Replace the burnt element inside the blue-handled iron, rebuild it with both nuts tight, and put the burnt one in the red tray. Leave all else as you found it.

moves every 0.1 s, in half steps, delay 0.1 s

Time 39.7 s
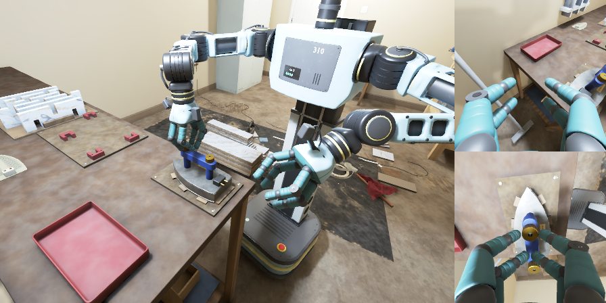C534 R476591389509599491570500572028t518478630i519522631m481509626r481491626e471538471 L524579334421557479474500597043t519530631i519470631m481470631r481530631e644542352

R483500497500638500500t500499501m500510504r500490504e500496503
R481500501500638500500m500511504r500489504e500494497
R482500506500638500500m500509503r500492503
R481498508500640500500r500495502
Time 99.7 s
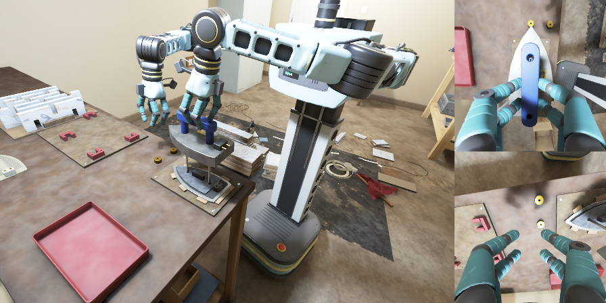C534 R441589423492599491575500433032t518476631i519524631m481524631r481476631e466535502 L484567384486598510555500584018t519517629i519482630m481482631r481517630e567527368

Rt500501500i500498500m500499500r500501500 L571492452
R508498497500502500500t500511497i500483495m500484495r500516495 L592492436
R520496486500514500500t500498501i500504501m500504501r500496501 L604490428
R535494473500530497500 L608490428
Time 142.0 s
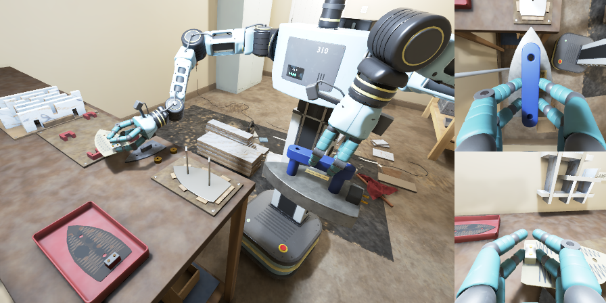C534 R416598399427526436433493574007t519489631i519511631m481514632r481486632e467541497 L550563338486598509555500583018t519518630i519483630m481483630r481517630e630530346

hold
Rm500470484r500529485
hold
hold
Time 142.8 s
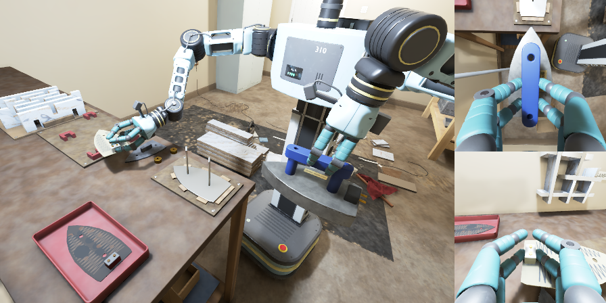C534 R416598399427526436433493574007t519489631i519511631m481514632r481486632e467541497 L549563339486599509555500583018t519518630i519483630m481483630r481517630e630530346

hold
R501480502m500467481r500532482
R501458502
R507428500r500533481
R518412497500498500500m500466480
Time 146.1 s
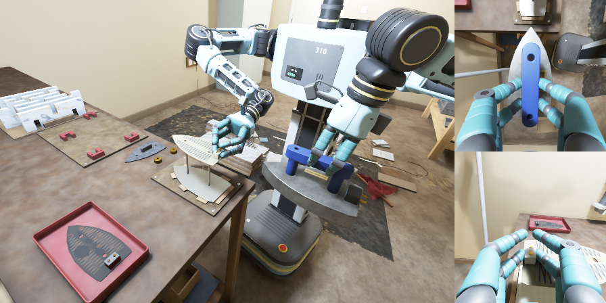C534 R498582376445527421417490555006t519489631i519511631m481514632r481486632e476533463 L550563339486599509555500583018t519518630i519483630m481483630r481517630e630530346

R499514506496502498500
R500516503494502499500
R500516503
R501514504
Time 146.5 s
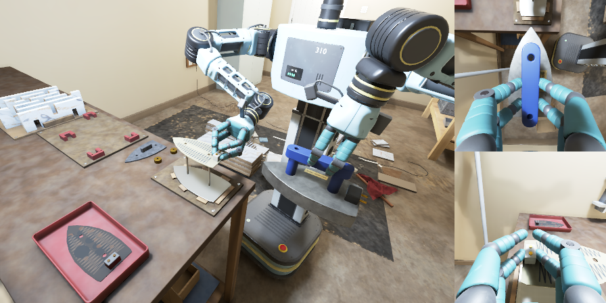C534 R498585376444526421417491556006t519489631i519511631m481514632r481486632e476535463 L550563339486599509555500583018t519518630i519483630m481483630r481517630e630530346

R501512504
R501512504
R500510503
R500508503
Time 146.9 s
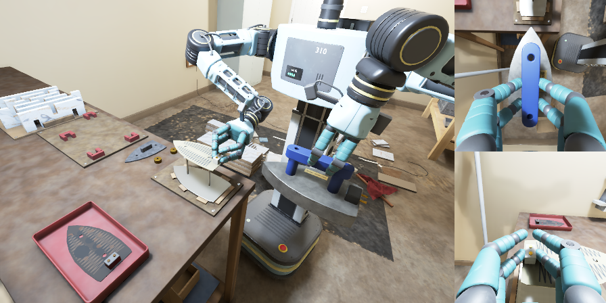C534 R498587376444526421417491556006t519489631i519511631m481514632r481486632e477537462 L550563339486599509555500583018t519518630i519483630m481483630r481517630e630530346

hold
hold
hold
R501502504
R501504504
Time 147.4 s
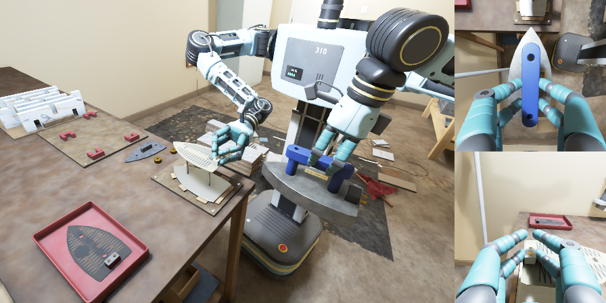C534 R498588376444526421417491556006t519489631i519511631m481514632r481486632e477538462 L550563339486599509555500583018t519518630i519483630m481483630r481517630e630530346

R500508503
R500510503
R500512503
R501512504
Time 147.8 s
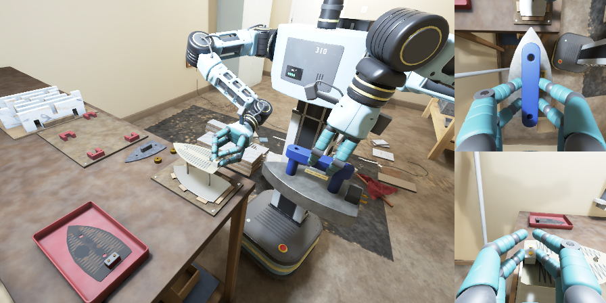C534 R498590376444526421417491556006t519489631i519511631m481514632r481486632e477538461 L550563339486599509555500583018t519518630i519483630m481483630r481517630e630530346

hold
hold
hold
R500500503
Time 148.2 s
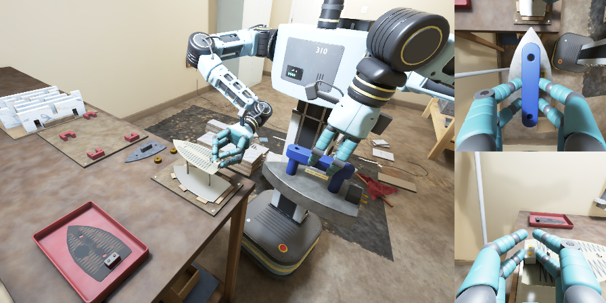C534 R499591376444525421417491556006t519489631i519511631m481513632r481486632e477539461 L550563339486599509555500583018t519518630i519483630m481483630r481517630e630530346

R500496503
R500490503
R500484503
R500482503
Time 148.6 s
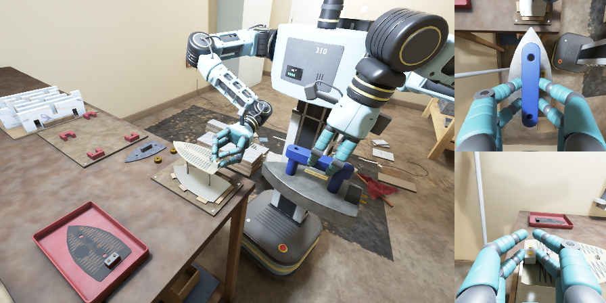C534 R498590376444526421417491556006t519489631i519511631m481514632r481486632e477539461 L550563339486599509555500583018t519518630i519483630m481483630r481517630e630530346

R500484503
R501490504
hold
hold
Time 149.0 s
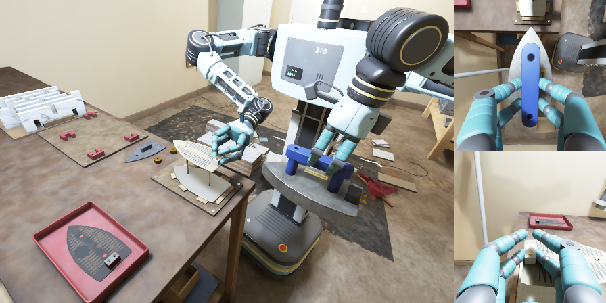C534 R498588376444526421417491556006t519489631i519511631m481514632r481486632e477537462 L550563339486599509555500583018t519518630i519483630m481483630r481517630e630530346

hold
R500502503500500497500
R501506502498500494500
R501508502
R501510502
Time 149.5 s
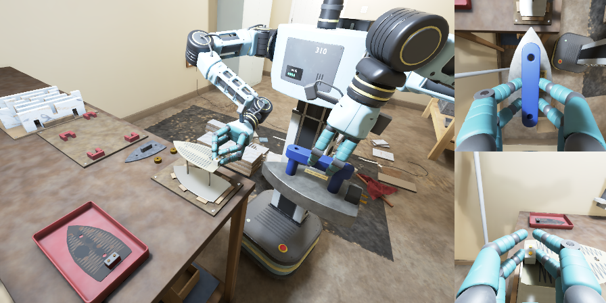C534 R498589376445527421417493556006t519489631i519511631m481514632r481486632e477538462 L550563339486599509555500583018t519518630i519483630m481483630r481517630e630530346

R500510503
R500512503
R500510503
hold
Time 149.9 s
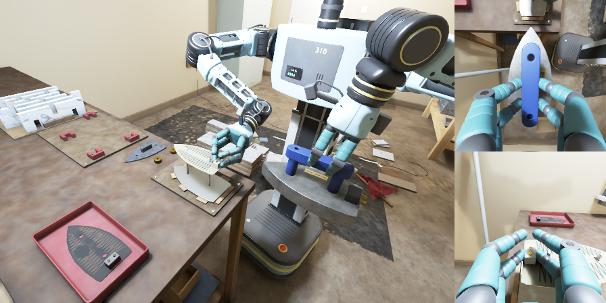C534 R498591375445527421417494556006t519489631i519511631m481514632r481486632e477539462 L550563339486599509555500583018t519518630i519483630m481483630r481517630e630530346

R501502504
hold
hold
hold
R500510503
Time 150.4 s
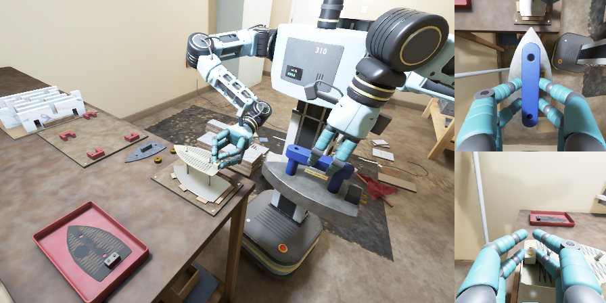C534 R498592376445527421417494556006t519489631i519511631m481514632r481486632e477540462 L550563339486599509555500583018t519518630i519483630m481483630r481517630e630530346

R500522503
R501540502
R502552503
R502562503
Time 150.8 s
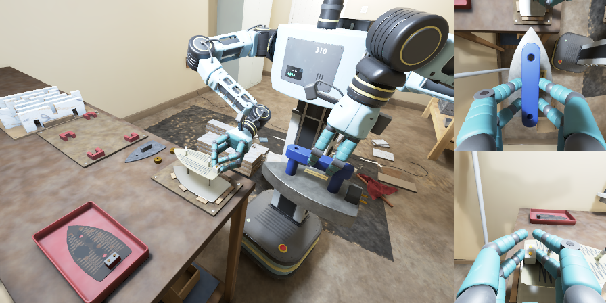C534 R498596375445527421417494556006t519489631i519511631m481514632r481486632e478541461 L550563339486599509555500583018t519518630i519483630m481483630r481517630e630530346

R501562504
R501554504
R501540504
R500524503
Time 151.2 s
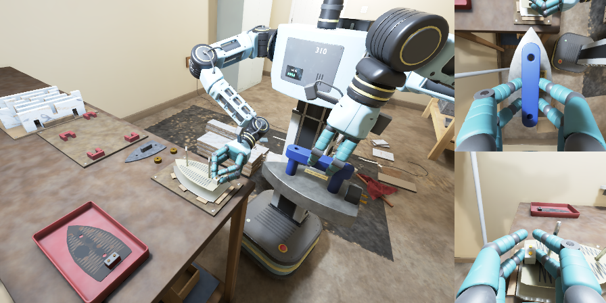C534 R498606376445527421417494556006t519489631i519511631m481514632r481486632e480548459 L550563339486599509555500583018t519518630i519483630m481483630r481517630e630530346

hold
hold
R501498504498498501500
hold
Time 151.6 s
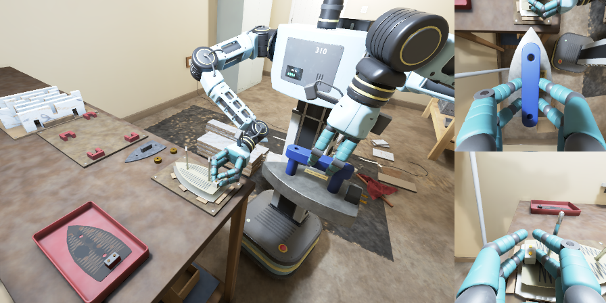C534 R498609375445527421417494556006t519489631i519511631m481514632r481486632e481550459 L550563339486599509555500583018t519518630i519483630m481483630r481517630e630530346

hold
R501498502500500500500
hold
hold
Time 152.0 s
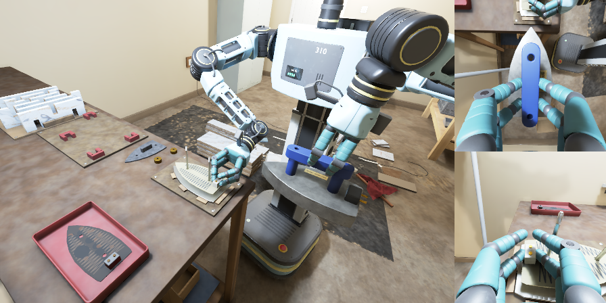C534 R498609376445526420417494555006t519489631i519511631m481514632r481486632e481550459 L550563339486599509555500583018t519518630i519483630m481483630r481517630e630530346

hold
R500500503t500504500i500495500m500486494r500515494
R500504503m500495498r500506498
R500510503t500504500i500495500m500497499r500503499
R501514504t500504500i500496500m500497499r500503499
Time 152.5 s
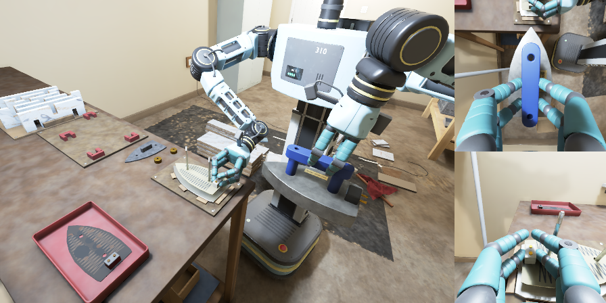C534 R498609375445526420417494555001t519491631i519508631m481515632r481486632e481550459 L550563339486599509555500583018t519518630i519483630m481483630r481517630e630530346

R501516504t500503499i500495498m500491497r500509497
R500518503t500511494i500481489m500477489r500524489
R500516503t500506496i500489493m500484493r500516493
R500512503t500500499i500497498m500492497r500508497
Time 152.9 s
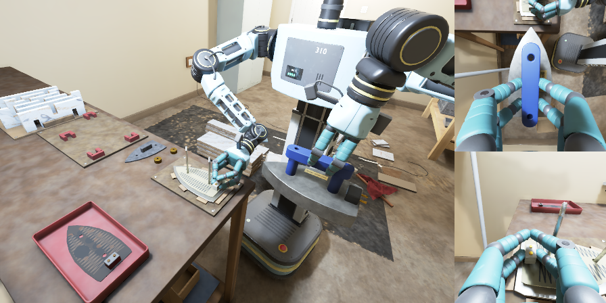C534 R498612375445526420417494555000t519494630i519506631m481515632r481486632e482552459 L550563339486599509555500583018t519518630i519483630m481483630r481517630e630530346

Ri500498499
Ri500498499
Rt500501500
hold
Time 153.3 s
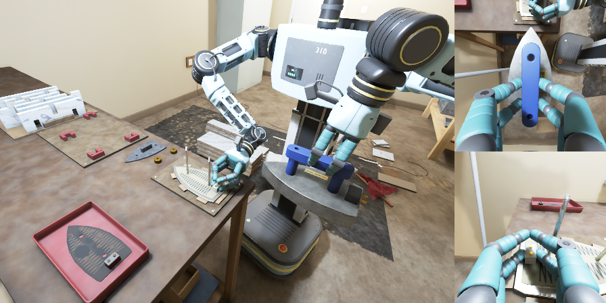C534 R498614375445526420417494555000t519492630i519506630m481515632r481485632e482553458 L550563339486599509555500583018t519518630i519483630m481483630r481517630e630530346

hold
Rt500500499i500499499m500493497r500507497
Rt500496500i500504500m500497498r500503498
Rt500492501i500510501m500501499r500498499
Rt500491501i500511501m500502499r500497499
Rm500502500r500497500
Rr500498500
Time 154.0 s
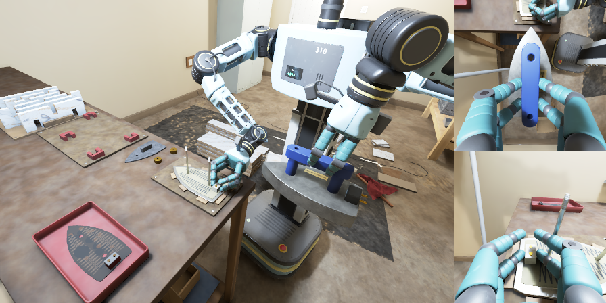C534 R498614375445526420417494555014t519484631i519515631m481517631r481483631e482553458 L550563339486599509555500583018t519518630i519483630m481483630r481517630e630530346

Ri500504500r500499500
hold
Ri500504501
hold
Ri500504501
Ri500504501
Ri500504501
Ri500505501
R502498506
R505496511
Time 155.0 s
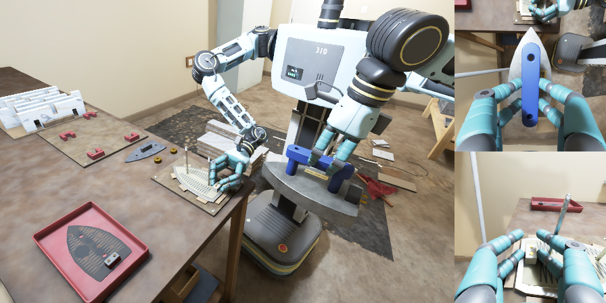C534 R499614376445526421417494555019t519482631i519517631m481518631r481482631e482553458 L550563339486599509555500583018t519518630i519483630m481483630r481517630e630530346

R511490519i500504502
R519482530i500502501
R526460540i500498500
R529432548496500498500i500497499
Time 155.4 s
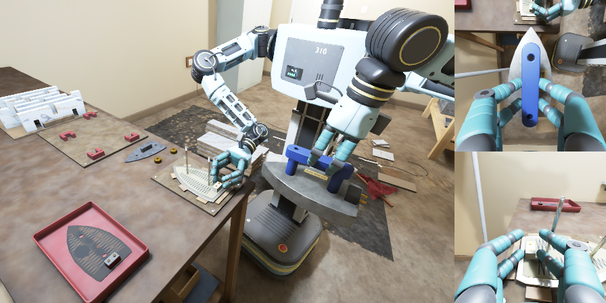C534 R501612379445526421417494555023t519482631i519521632m481518631r481482631e481552459 L550563339486599509555500583018t519518630i519483630m481483630r481517630e630530346

R527398547492504496500
R517370544489508491500
R487364544486528480500
R446378548486558463500i500499500
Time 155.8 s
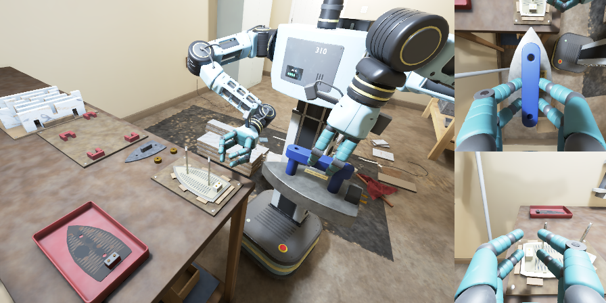C534 R505594386444525421418499557020t519482631i519519631m481518631r481482631e477546463 L550563339486599509555500583018t519518630i519483630m481483630r481517630e630530346

R410406557483586448500
R391430561480602438500
R384452561476608436500
R384468558472608437500e490506527
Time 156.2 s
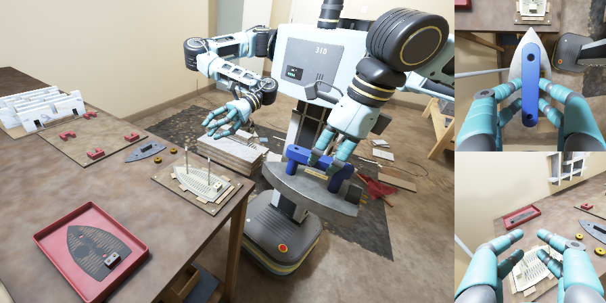C534 R492580395425537445450522584020t519482631i519518631m481518631r481482631e474544469 L550563339486598509555500583018t519518630i519483630m481483630r481517630e630530346

R386482557469608439500e489486525
R389494558465610441500e485466528
R389506558462610444500e482456537
R390516556460608445500e484446539
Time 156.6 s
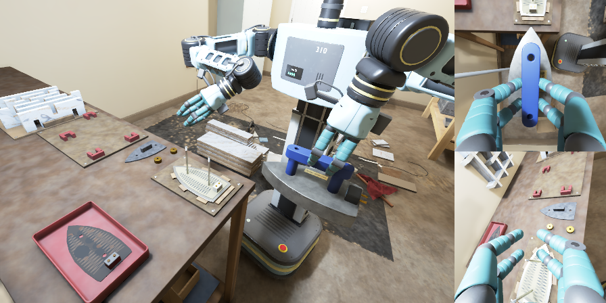C534 R470577406424564492529545584020t519482631i519518631m481518631r481482631e471543475 L550563339486599509555500583018t519518630i519483630m481483630r481517630e630530346

R390526556457608447500e483456549
R392536555456608448500e487484554
R393548557454610449500
R393560557454608449500
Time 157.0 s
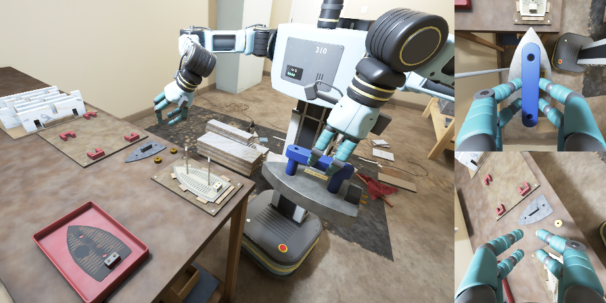C534 R453582415447584514580543542020t519482631i519518631m481518631r481482631e468536483 L550563339486599509555500583018t519518630i519483630m481483630r481517630e630530346

R394572558453608452500
R396582557455606454500
R411588551459590460500
R436592538470564472500
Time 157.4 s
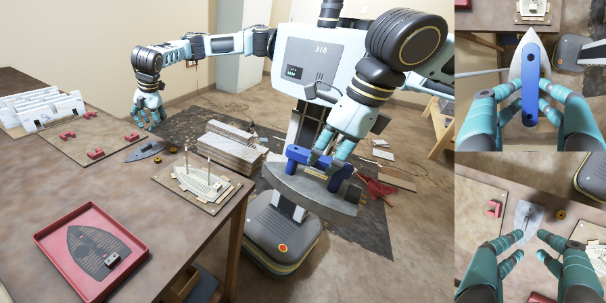C534 R434595425489599509593514465020t519482631i519518631m481518631r481482631e468542491 L549563339486599509555500583018t519518630i519483630m481483630r481517630e630530346

R465584523482538486500
R488568511
R500544503
hold
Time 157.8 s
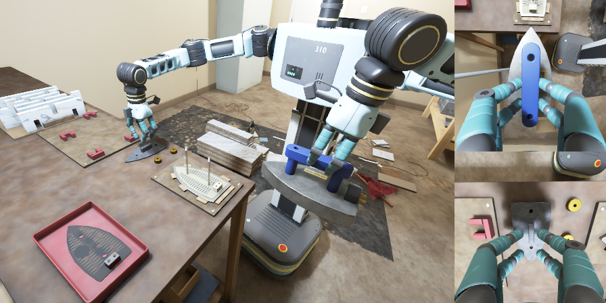C534 R427609428500600500583500444020t519482631i519518631m481518631r481482631e468548493 L549563339486599509555500583018t519518630i519483630m481483630r481517630e630530346

hold
R502500503
hold
hold
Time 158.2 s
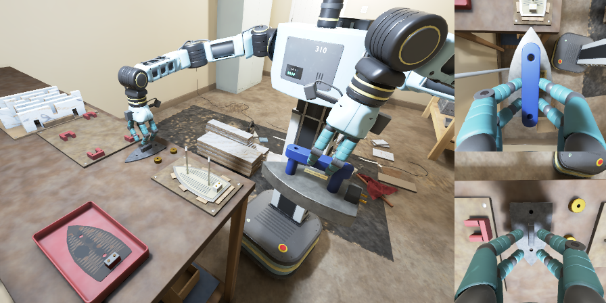C534 R427611428500600500583500444020t519482631i519518631m481518631r481482631e469549493 L549563339486599509555500583018t519518630i519483630m481483630r481517630e630530346

hold
hold
R503498500
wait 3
R504510502t500497500i500503500m500503500r500497500
R506522501
R506536501
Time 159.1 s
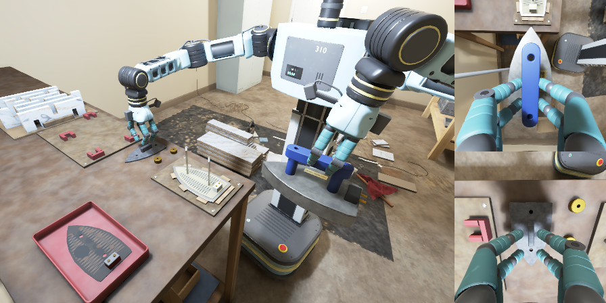C534 R428611428500600500583500444020t519482631i519518631m481518631r481482631e469549493 L549563339486599509555500583018t519518630i519483630m481483630r481517630e630530346

R504540502499500498500
R504536502
R502526503
hold
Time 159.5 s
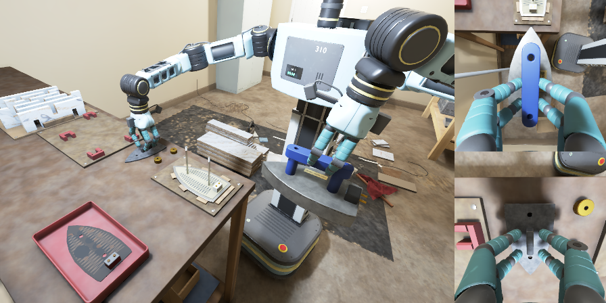C534 R428618428500600500583500444025t519479631i519521631m481521631r481479631e469552492 L549563339486599509555500583018t519518630i519483630m481483630r481517630e630530346

R501504502
hold
hold
Rt500505500i500495500m500495500r500505500
R501498502501502502500
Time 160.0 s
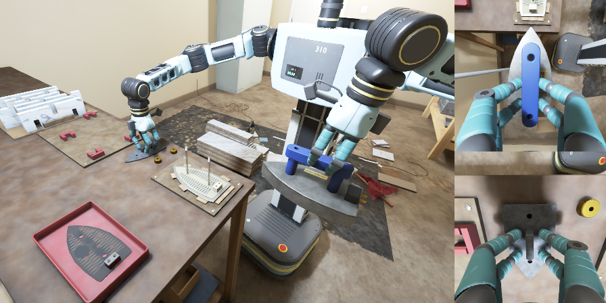C534 R428620428500600500583499444025t519479631i519521631m481521631r481479631e470552492 L549563339486599509555500583018t519518630i519483630m481483630r481517630e630530346

Rt500505500i500495500m500495500r500505500
Rt500505500i500494500m500495500r500505500
R502498503500500500500t500505500i500495500m500495500r500505500
Rt500505500i500495500m500495500r500505500
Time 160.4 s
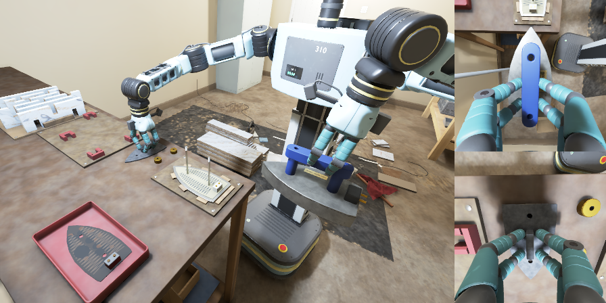C534 R428620428500600500583500444014t519485631i519515631m481515631r481484631e470552492 L549563339486599509555500583018t519518630i519483630m481483630r481517630e630530346

Rt499500500i500494500m500495500r500505500
R501498502t500508497i500489496m500489496r500511496
R501488502t500523487i500467479m500467479r500532480
R501474502t500535475i500454457m500454458r500546458
